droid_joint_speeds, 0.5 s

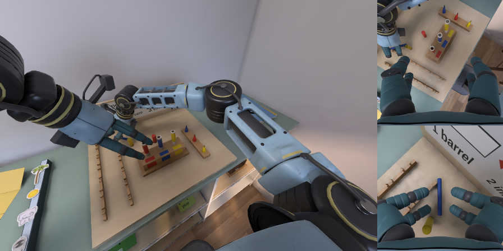R joints 98 15 -103 66 -81 53 -86, 637 10 58, 35 36 -87, 72 -69 0, 33, tips 19 -24 109, 19 25 109, -19 24 109, -19 -24 109. L joints 94 27 -59 114 -87 94 -62, 394 -18 233, 23 -40 -89, -87 -50 0, 112, tips 18 65 131, 19 -65 131, -19 -65 131, -19 65 131. Torso joints 582. Base. Camera 126 -43 470, 64 -38 -67, -51 -86 0

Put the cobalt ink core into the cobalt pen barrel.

[-0.04, -0.01, -0.02, 0.00, -0.03, -0.04, 0.01, 0.79, 0.000, 0.010, 0.000, 0.000, -0.010, 0.001, 0.000, -0.010, 0.000, 0.000, 0.010, 0.000, 0.00, 0.00, 0.00, 0.00, 0.00, 0.00, 0.00, 0.00, 0.000, 0.000, 0.000, 0.000, 0.000, 0.000, 0.000, 0.000, 0.000, 0.000, 0.000, 0.000, 0.000, 0.000, 0.000, 0.000]
